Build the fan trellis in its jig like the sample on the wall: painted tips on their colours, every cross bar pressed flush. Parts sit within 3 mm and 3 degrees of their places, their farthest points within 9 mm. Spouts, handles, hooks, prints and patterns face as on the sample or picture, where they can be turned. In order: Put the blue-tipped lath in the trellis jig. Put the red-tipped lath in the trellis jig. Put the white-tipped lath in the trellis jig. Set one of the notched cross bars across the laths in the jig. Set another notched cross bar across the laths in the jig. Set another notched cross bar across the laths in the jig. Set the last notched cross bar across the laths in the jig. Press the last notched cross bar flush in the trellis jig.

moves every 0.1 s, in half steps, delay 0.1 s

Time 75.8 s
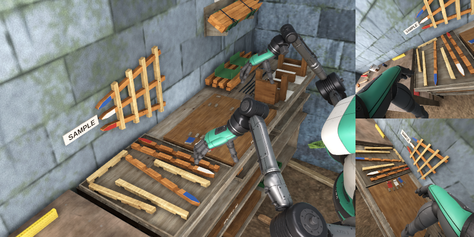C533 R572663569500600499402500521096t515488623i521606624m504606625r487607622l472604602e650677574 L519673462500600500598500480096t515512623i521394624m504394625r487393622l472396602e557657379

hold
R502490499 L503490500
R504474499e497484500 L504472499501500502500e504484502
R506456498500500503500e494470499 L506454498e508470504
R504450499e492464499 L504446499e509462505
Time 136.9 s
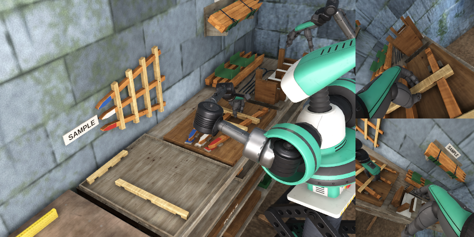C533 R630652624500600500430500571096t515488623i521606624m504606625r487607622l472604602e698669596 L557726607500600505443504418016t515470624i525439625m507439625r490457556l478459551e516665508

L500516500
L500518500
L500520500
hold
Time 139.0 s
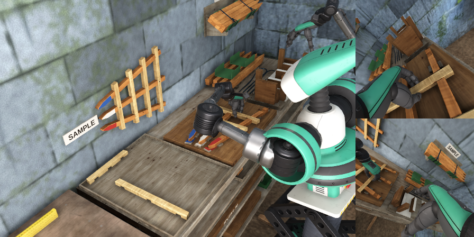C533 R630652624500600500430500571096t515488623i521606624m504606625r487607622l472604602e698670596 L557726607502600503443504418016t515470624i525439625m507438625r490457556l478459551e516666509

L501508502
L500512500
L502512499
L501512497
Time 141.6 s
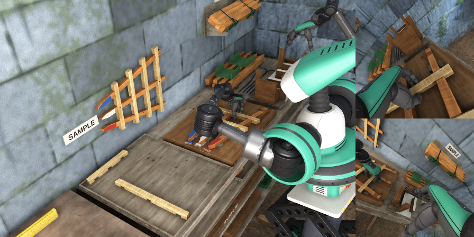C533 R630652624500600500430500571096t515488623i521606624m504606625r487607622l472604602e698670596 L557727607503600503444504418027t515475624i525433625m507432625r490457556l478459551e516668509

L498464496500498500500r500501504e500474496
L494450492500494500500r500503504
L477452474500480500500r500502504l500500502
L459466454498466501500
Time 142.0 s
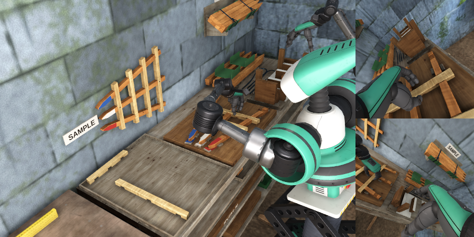C533 R630652624500600500430500571096t515488623i521606624m504606625r487607622l472604602e698670597 L557721607503600503445504417031t515477624i524431625m507430626r490459561l479461556e516664508

Re500498500 L435484428497448499500t500499500l500500502e470428418
L421494411497434499500r500499501l500500502
L413498401497426499500r500499501
L412500399496424497500r500499501
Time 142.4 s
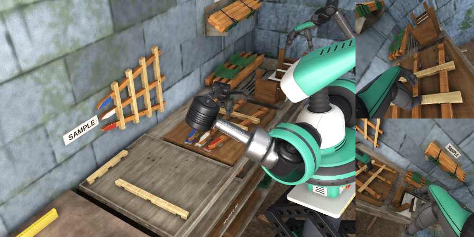C533 R630652624500600500430500571096t515488623i521606624m504606625r487607622l472604602e698670597 L543717592502600503481504402031t515476624i524431625m507430626r490460565l478461559e511650492

L411500400495424498500
L410500399495424498500e489482408
L410500399496424500500e479516409
L408500400496422500500e478528412
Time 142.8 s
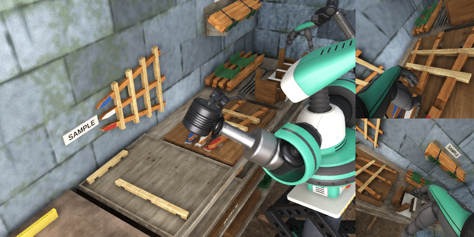C533 R630652624500600500430500571096t515488623i521606624m504606625r487607622l472604602e698670596 L526716572503600503532501405031t515476624i524431625m507430626r490460566l478461559e509641473

L408500400496422500500e482536419
L408498400496422500500e489534424
L407500398496424500500e491546432
L407500398494424501500e495540435
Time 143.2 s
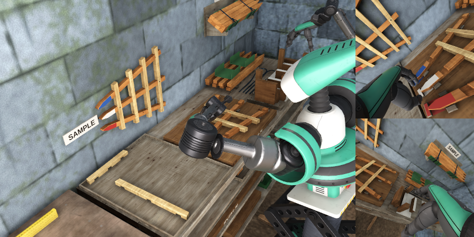C533 R630652624500600500430500571096t515488623i521606624m504606625r487607622l472604602e698670596 L508716551503600503576500435031t515476624i524431625m507430626r490460566l478461559e505647455

L407500398494422501500
L409500397496422500500e501536452
L409500397496422500500
L409500397496422500500
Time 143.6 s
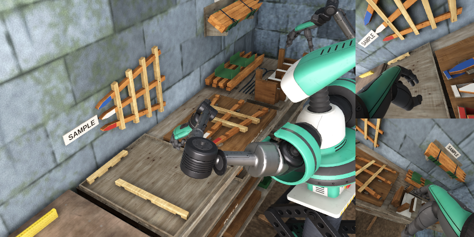C533 R630652624500600500430500571096t515488623i521606624m504606625r487607622l472604602e698670596 L491716531502600502598498481031t515476624i524431625m507430626r490460566l478461559e505655443

L407500398494422501500
L406500396494422501500
L408500395496422500500e506512481
L410500396496424500500e504508486
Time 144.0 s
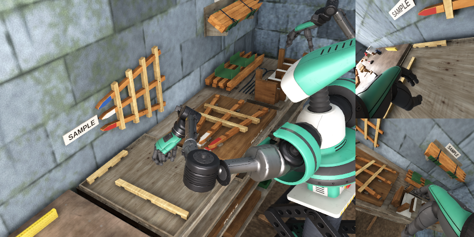C533 R630652624500600500430500571096t515488623i521606624m504606625r487607622l472604602e698669596 L473716511501600501594498534031t515476624i524431625m507430626r490460566l478461559e506661435

L412506399496426502500e502504495
L419516407496430500500e496510502
L435532426497444499500e495510507
L454540448497460499500
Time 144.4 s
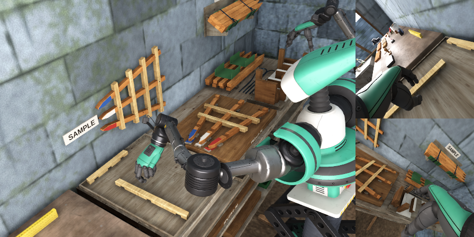C533 R630652624500600500430500571096t515488623i521606624m504606625r487607622l472604602e698669596 L456719492501600501567499574031t515476624i524431625m507430626r490460566l478461559e507663433

L474534473498480501500
L490522490498492501500
hold
L502502499
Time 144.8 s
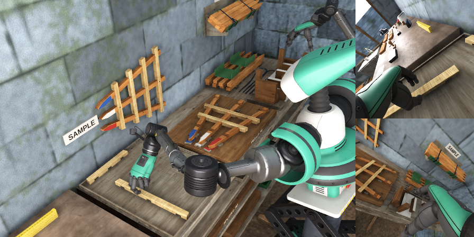C533 R630652624500600500430500571096t515488623i521606624m504606625r487607622l472604602e698669596 L452725487501600500557499582031t515476624i524431625m507430626r490460566l478461559e506664434

hold
hold
hold
L500506500
L501512502
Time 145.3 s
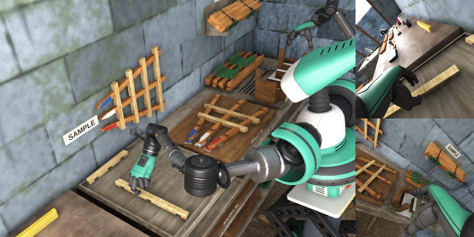C533 R630652624500600500430500571096t515488623i521606624m504606625r487607622l472604602e698669596 L452725487501600500557500582031t515476624i524431625m507430626r490460566l478461559e506664434

L501526502
L501532502t500498500i500502500m499503500
L500530500t500496500i500504500m499506500
L500520500t500496500i500504500
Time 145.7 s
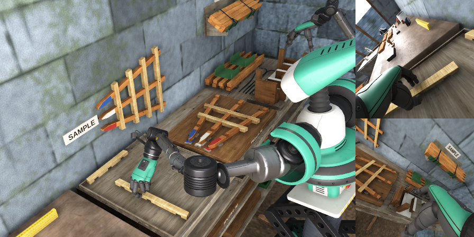C533 R630652624500600500430500571096t515488623i521606624m504606625r487607622l472604602e698669596 L452730487501600500557500582028t515475624i524432625m506432626r490460566l478461559e505665435

L500510500t500496500i500504500m500506500
Lt500497500i500504500m500506499
Lt500501500i500504500m500501499
Li500505500
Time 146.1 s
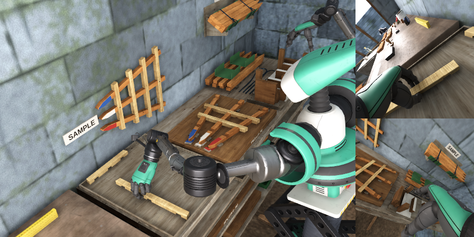C533 R630652624500600500430500571096t515488623i521606624m504606625r487607622l472604602e698669596 L452732487501600500557500582020t515472624i524437625m506438626r490460566l478461559e505666435

Lt500499500i500501500m500501500
Lt501490498i499502499m500505499r500500499
L500498500t501482495i499505498m500508497r500500497l501500498
L500494500t502479493i498509497m500510496
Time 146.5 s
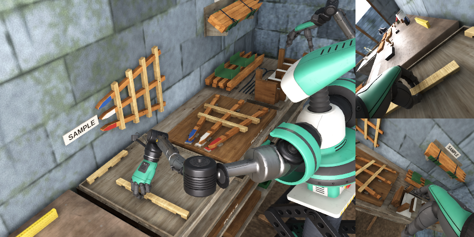C533 R630652624500600500430500571096t515488623i521606624m504606625r487607622l472604602e698669596 L452732487501600500557500582018t515471624i524438625m506438625r490460565l478461559e505666435

L500486500t502481494r500500497l501499497
L502470499i499510497m499511496r500500497
L502448499i499510497r500500497l500500498
L503430501t501481494r500500497l500500498
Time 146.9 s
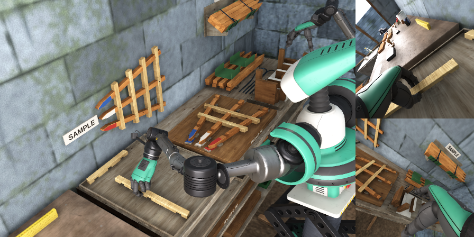C533 R630652624500600500430500571096t515488623i521606624m504606625r487607622l472604602e698669596 L452730487501600500557500582017t515470624i524438625m506438625r490460562l479460556e505666435

L504424503500502500500
L517436518500512500500m500510495r500499497l500499498
L535460540500528500500
L558482566500544500500e501484506
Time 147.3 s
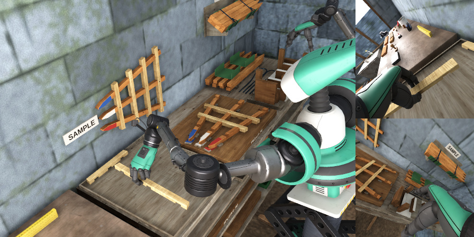C533 R630652624500600500430500571096t515488623i521606624m504606625r487607622l472604602e698669596 L454715490501600500561499579017t515470624i524439625m506439626r491459558l479460553e506664433

L577494588500558500500r499499499l500499498
L589498602500568500500
L594500608500570500500
L594500608500570500500i498509497r500499499e492478536
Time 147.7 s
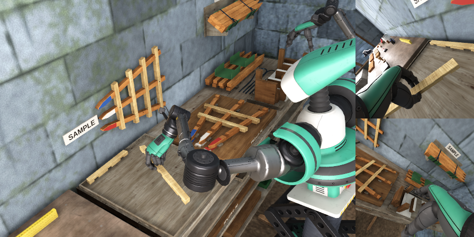C533 R630652624500600500430500571096t515488623i521606624m504606625r487607622l472604602e698669596 L469714507500600500588500548017t515470624i524439625m507439626r490458557l478458551e506661435

L594500608500572500500e492474545
L594500608500572500500e492474545
L594500608502572499500e493476551
L594500608502572499500e494480562
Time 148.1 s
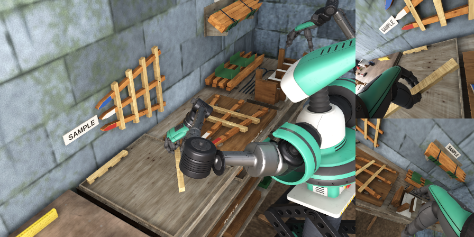C533 R630652624500600500430500571096t515488623i521606624m504606625r487607622l472604602e698670596 L488714529499600499600501502017t515470624i523439625m507439625r490458556l478458551e504656444

L592498609502572499500e495482564
L595500610500572500500e496484570
L595500610500572500500e500484572
L595500610502572499500e504486575
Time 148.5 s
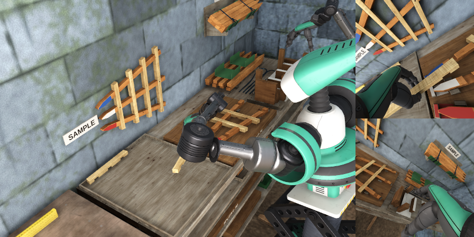C533 R630652624500600500430500571096t515488623i521606624m504606625r487607622l472604602e698670596 L506714550499600499589501454017t515470624i523439625m507439625r490458556l478458551e503652457

L592498609502572499500e507492576
L594498608502572499500e511494580
L594500608500572500500
L593498611502570499500
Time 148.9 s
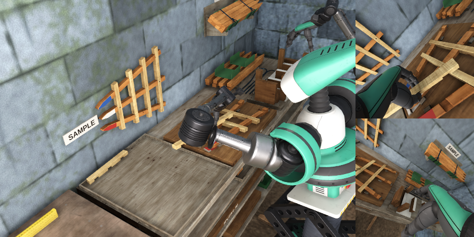C533 R630652624500600500430500571096t515488623i521606624m504606625r487607622l472604602e698670597 L524714572498600500556501417017t515470624i523439625m507439625r490458556l478458551e505650473

L593498611502570499500e520518589
L594498608502572499500e529518593
L594498608502572499500e536528597
L594498608502572499500e546538603
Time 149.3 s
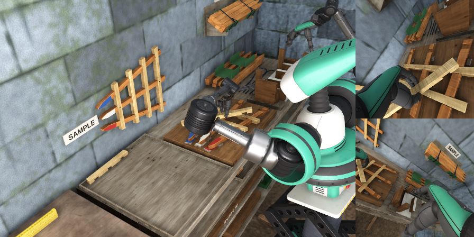C533 R630652624500600500430500571096t515488623i521606624m504606625r487607622l472604602e697670597 L543714593498600500511500401017t515470624i523439625m507439625r490458556l478458551e509652491

L592500609500570500500
L590500609502568499500
L586504601502566499500
L571510582502554499500
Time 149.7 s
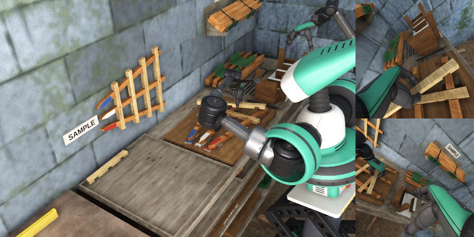C533 R630652624500600500430500571096t515488623i521606624m504606625r487607622l472604602e698670596 L561714615498600500463499407017t515470624i523439625m507439625r490458556l478458551e520661512

L549520558502538499500
L526522532502520499500i499508497m499511494r500499500
L509516513
L502508504
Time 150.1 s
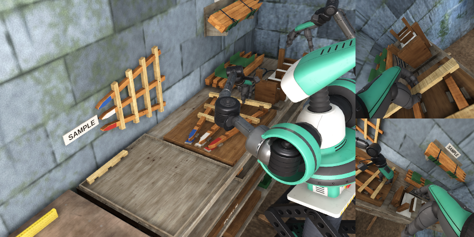C533 R630652624500600500430500571096t515488623i521606624m504606625r487607622l472604602e698670596 L570718625498600500442499418017t515470624i523439625m506439625r490457556l478458551e535671525

hold
hold
hold
L500502500504502503500
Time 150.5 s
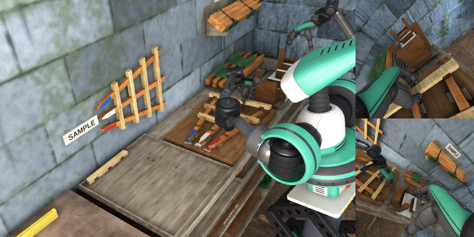C533 R630652624500600500430500571096t515488623i521606624m504606625r487607622l472604602e698670596 L570718625498600501443499418017t515470624i523439625m506439625r490457556l478458551e536672526

L502506499
L503510501505502504500
L505514502505502504500
L504516500e497500499
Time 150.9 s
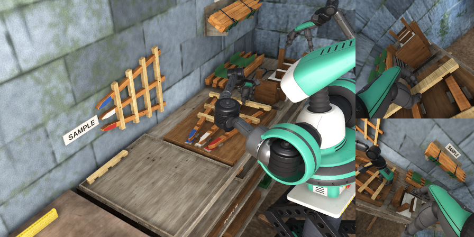C533 R630652624500600500430500571096t515488623i521606624m504606625r487607622l472604602e698670596 L570720626496600503442500419017t515470624i523439625m506439625r490457556l478458551e535672526

L502516499e497500499
L500512500
L500508500
hold
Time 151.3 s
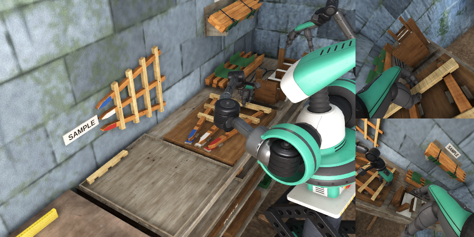C533 R630652624500600500430500571096t515488623i521606624m504606625r487607622l472604602e697670597 L570723626495600504441500419017t515471624i523439625m506439625r490457556l478458551e535673526

hold
hold
L500502500501500502500t502475491i499511497m499513494
L500508500t502473490i499512496m499514493
L502516499502500504500
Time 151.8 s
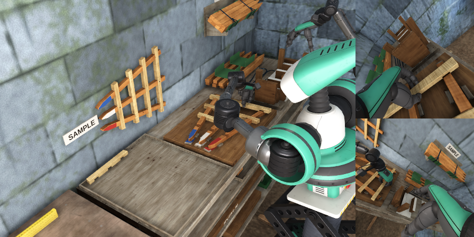C533 R630652624500600500430500571096t515488623i521606624m504606625r487607622l472604602e697670597 L570724626495600504441500419016t515470624i524439625m506439625r490457556l478458551e535673526

L502522499
L502522499
L500516500499500503500
L500512500e503514501
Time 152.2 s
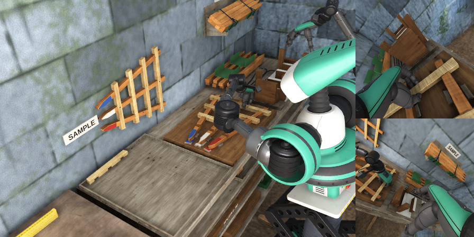C533 R630652624500600500430500571096t515488623i521606624m504606625r487607622l472604602e697670597 L571727626494600505441500419016t515471624i524439625m505439624r490457556l478458551e535675526

Le502518499
L500508500
L499502498
L500496500
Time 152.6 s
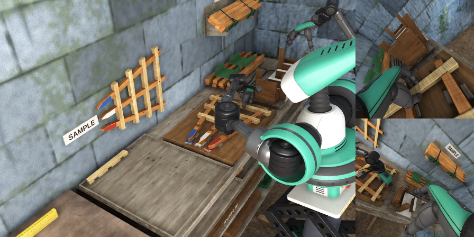C533 R630652624500600500430500571096t515488623i521606624m504606625r487607622l472604602e698670596 L571727626492600505441499419016t515470624i524439625m505439624r490457556l478458551e535676526

L498492501
hold
hold
hold
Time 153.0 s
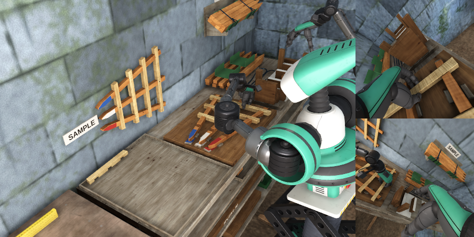C533 R630652624500600500430500571096t515488623i521606624m504606625r487607622l472604602e698670597 L570726626492600504441499419016t515471624i524439625m505439624r490457556l478458551e535676526

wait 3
L501500497
L501504497t502479493i498509497m500510496
L500506500t500493498i499503499m500504499
L500506500t500501500i500499500m500499500
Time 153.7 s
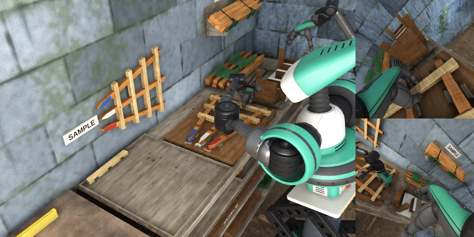C533 R630652624500600500430500571096t515488623i521606624m504606625r487607622l472604602e698670596 L571727626492600504441499419017t515471624i524439625m505439625r490457556l478458551e535676526

L500504500t500501500
L500502500t500501500i500498500m500498500
L500498500t500502500i500498500m500498500
L500494500t500504500i500495500m500495500r500501501l500501501
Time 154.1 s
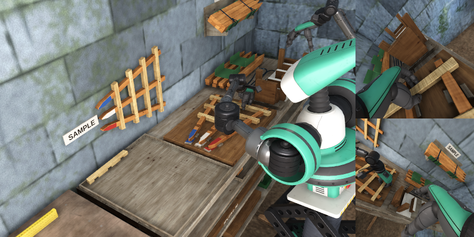C533 R630652624500600500430500571096t515488623i521606624m504606625r487607622l472604602e698670596 L570727626492600504441499419021t515473624i524437625m505437625r490457556l478458551e535676526

L499488498i500495500m500495500r500500503
L499482498t500502500m501496500r500502505l501502505
L498466496i500498500r500501503l501501504
L492452493500498500500t500496500i500502500m501502500r500502507l501501507
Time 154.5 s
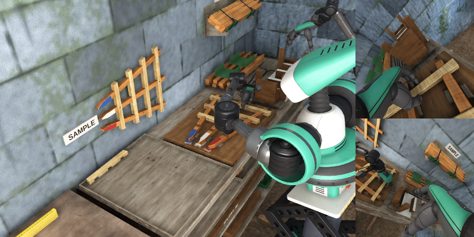C533 R630652624500600500430500571096t515488623i521606624m504606625r487607622l472604602e698670596 L570724626492600504441499419030t515476624i524432625m506432625r490458560l479460554e535676526

L470454482503490501500i499501500m500501500
L444468467504482503500t501487497i499505499m500505498r500500502l500500501e443470458
L414484449505476502500t500497500i500503500m500503500r500500501l500500501e420474436
L394492437505470502500t501493498i500503499m500504499r500500499l500500499e415474421
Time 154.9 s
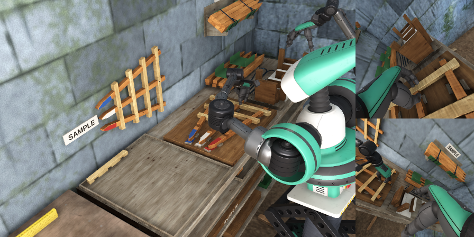C533 R630652624500600500430500571096t515488623i521606624m504606625r487607622l472604602e698670596 L563717621491599506448500415018t515468623i523435625m506435624r490459565l479461559e529671521

L384500431505466502500t500503502i500499501m500499502r500500501l500500501e418480410
L383500429505466502500t500497500i500501500m500501500e429480404
L384500431505466502500t501488497i499507499m500506498r500500498l500499498
L384500428505466502500t500503500i500500501m500499500r500500501l501500500
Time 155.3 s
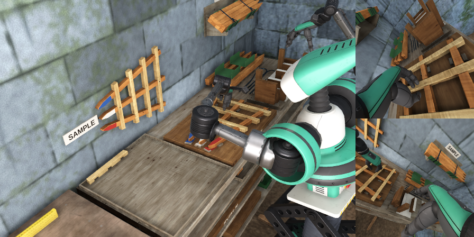C533 R630652624500600500430500571096t515488623i521606624m504606625r487607622l472604602e698669596 L540716608488599508469504405015t515466624i524436625m506437625r490459566l479461559e513666504

L383500429508464502500i500498501m500497501l500500501
L381498430508464502500e463496406
L384500431507466501500e473496410
L384498431507466501500e479500414
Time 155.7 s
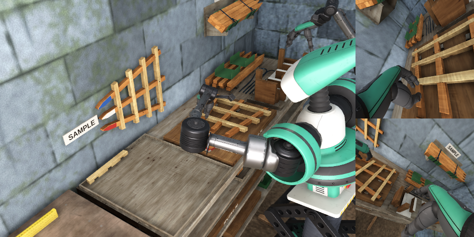C533 R630652624500600500430500571096t515488623i521606624m504606625r487607622l472604602e698669596 L520716595485598510490509401019t515470624i523436626m506435625r490460566l478461560e503666485

L383500429507466501500e484506415
L383500429508466502500e489512420
L383500429508466502500e494508426
L384500428509466500500
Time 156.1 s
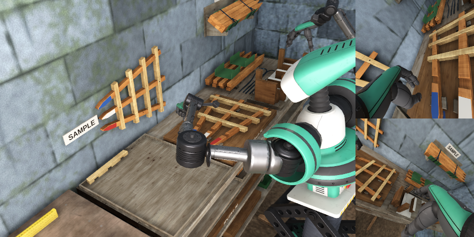C533 R630652624500600500430500571096t515488623i521606624m504606625r487607622l472604602e698670596 L493716579482598513516516403020t515471624i523436626m506435625r490459566l478461560e500667467

L384498428509466500500
L386500427509466500500
L386500427510466502500
L388500426512466501500e508508451
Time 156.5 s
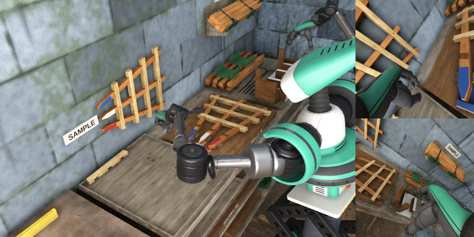C533 R630652624500600500430500571096t515488623i521606624m504606625r487607622l472604602e698670596 L470716565479597515538522410020t515471624i523436626m506435625r490459566l478461560e500669453

L388500426511466499500e509504457
L390498425511466499500e508506464
L392500424511466499500e508508468
L392500424512466501500
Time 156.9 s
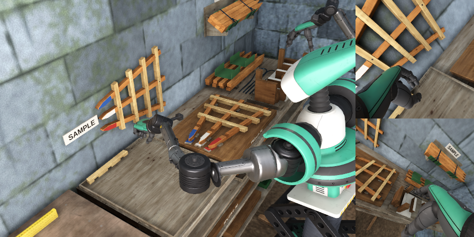C533 R630652624500600500430500571096t515488623i521606624m504606625r487607622l472604602e698669596 L448717550476596517558528424020t515471624i523436626m506435625r490459566l478461560e501671444

L392506429512466501500
L397520435511470499500
L408538456511476499500
L426550476506482499500
